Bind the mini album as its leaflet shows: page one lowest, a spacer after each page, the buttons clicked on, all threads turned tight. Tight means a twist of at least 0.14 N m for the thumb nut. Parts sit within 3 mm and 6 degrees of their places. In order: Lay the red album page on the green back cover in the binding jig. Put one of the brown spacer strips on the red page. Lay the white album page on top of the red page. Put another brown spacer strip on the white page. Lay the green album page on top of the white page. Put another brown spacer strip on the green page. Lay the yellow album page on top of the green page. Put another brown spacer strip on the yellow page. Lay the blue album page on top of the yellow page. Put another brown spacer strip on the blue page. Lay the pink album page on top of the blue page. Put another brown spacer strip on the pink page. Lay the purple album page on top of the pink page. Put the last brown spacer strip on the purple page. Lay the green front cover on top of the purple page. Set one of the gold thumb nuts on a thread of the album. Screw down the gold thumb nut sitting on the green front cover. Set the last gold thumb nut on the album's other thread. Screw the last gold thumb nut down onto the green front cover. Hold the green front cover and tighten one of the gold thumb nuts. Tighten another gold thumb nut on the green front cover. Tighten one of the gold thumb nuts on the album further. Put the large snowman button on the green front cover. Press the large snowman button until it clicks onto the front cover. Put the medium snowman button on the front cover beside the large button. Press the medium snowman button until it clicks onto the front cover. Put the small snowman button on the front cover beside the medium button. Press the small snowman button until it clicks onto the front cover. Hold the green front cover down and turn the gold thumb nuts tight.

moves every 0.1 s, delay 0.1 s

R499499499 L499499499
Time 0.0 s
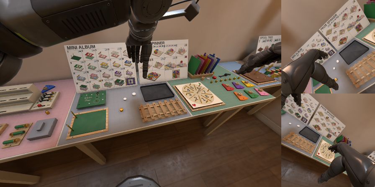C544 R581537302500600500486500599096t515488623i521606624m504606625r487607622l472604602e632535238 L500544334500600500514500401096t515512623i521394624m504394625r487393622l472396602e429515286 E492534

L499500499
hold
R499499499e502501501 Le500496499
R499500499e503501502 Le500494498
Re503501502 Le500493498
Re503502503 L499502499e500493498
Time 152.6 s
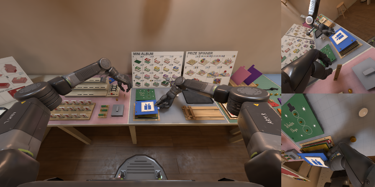C548 R524635342414511450514599498000t515541624i523553626m507553625r490543556l478541551e595570302 L470623367500600500400500499009t515464624i523441625m506440625r490459561l479460555e405568305 E500547

R500501499 Lm500499500r500500502l500500502
Lr500500502
Lr500500502l500500502
Lr500500502
Rt502511496i499494497m499495498
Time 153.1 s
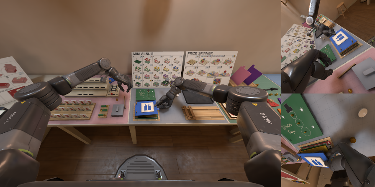C548 R524636342414513450516599498000t515541624i523553626m507553625r490543556l478541551e594571302 L470623367500600500400500499013t515467625i524439626m506439625r490459564l478460558e405568305 E500547

Rt501504499i500498499m500498499 Lr500501501l501500501
Rt500499500i500501500m500501500 Lr500501501
Rt500499500i500501500
Rt500499500i499502500m500502500
Rt500498500i500503500m500503500
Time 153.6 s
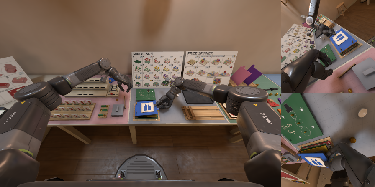C548 R524636342414513450516599498001t515538625i524554626m506554625r490543556l478541551e594571302 L470623367500600500400500499013t515467625i524439626m506439625r490460566l479460559e405568305 E500547

Rt500496500i500505500m500506500r500499501l500499501
Rm500506500r500500503l501497503
Rm500506500r500498506l500498505
Rm500506501r500499503
Rr500497504l500500502
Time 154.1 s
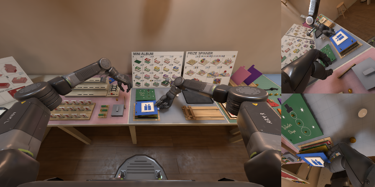C548 R524636342414513450516599498009t515534625i524559625m506557624r490542559l479539554e594570302 L470623367500600500400500499013t515467625i524439626m506439625r490460566l479460559e405568305 E500547

Rr500498504l500501503
R500500498501500499500m500505502
R500500497504499495500l500501503
R499499497508499491500m500505502r500501501e504483502
R499499497510499489500m500505502r500501501l501499502
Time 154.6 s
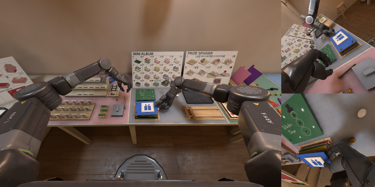C548 R524636342415517450519598501010t515534625i524559625m506559625r490539565l478540558e595569302 L470623367500600500400500499013t515467625i524439626m506439625r490460566l479460559e405568305 E500547

R499499497510499489500l501499501
R499498498510499489500
R499498498510499489500m500503501 L500499499
R499498498510499489500
R499498498509500490500m500501501
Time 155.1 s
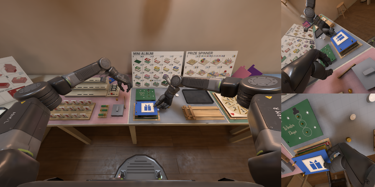C548 R523637341422543454538590520012t515534625i524560625m506562626r490540566l479539560e597558303 L470622367500600500400500499013t515467625i524439626m506439625r490460566l479460559e404568305 E500547

R504498499505500494500m500501500
R509498501m501500500
R512498502m500500499
R512495503m500499500
R514488503501499500500m500498500e506492496
